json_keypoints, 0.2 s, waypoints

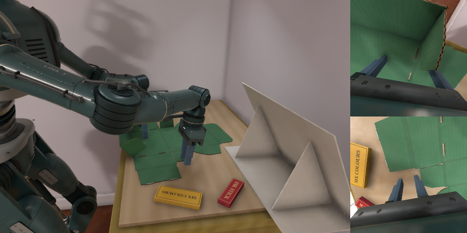R 520 -168 826, -18 -4 -98, 0 100 -4, 30. L 419 123 807, 1 0 -100, -1 100 0, 110. Base. Camera 321 -760 1237, 24 89 -39, 96 -27 0
{"right": {"points": [541.0, -162.9, 944.3, 519.8, -192.8, 827.4, 519.6, -143.1, 825.2]}, "left": {"points": [417.7, 122.6, 926.7, 418.4, 187.5, 806.7, 419.2, 57.6, 806.8]}, "base": [0.0, 0.0, 0.000]}

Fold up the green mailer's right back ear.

{"right": {"points": [550.0, -162.2, 924.3, 529.2, -193.0, 807.6, 529.0, -143.4, 805.1]}, "left": {"points": [417.8, 122.8, 914.9, 418.4, 187.5, 794.7, 419.0, 57.5, 795.0]}, "base": [0.0, 0.1, 0.000]}
